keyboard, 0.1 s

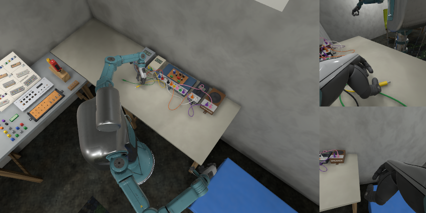R 230 1265 219, -14 87 48, 96 0 29, 9, tips 18 30 107, 18 64 108, 6 44 74. L -224 1471 952, -40 87 -30, -60 0 80, 9, tips 18 -30 107, 18 -64 108, 7 -44 75. Base. Camera 1527, -3 90 44, 100 3 0

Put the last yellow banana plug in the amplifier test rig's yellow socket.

L> a3 f6 s1 i1 j1 x1
